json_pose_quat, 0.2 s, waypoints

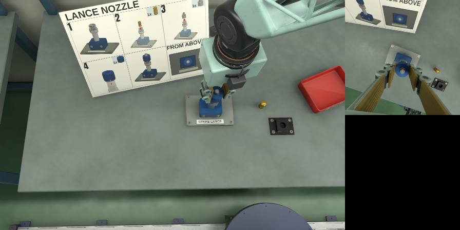R 564 338 163, 0 0 -100, 21 -98 0, 40. Camera 276 473 894, 30 -1 -96, -3 -100 0
{"arm": {"position": [0.564, 0.338, 0.163], "rotation": [0.001, 0.994, 0.108, -0.001], "gripper": 0.040}}

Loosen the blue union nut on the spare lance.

{"arm": {"rotation": [0.001, 0.989, 0.148, -0.001], "gripper": 0.050}}
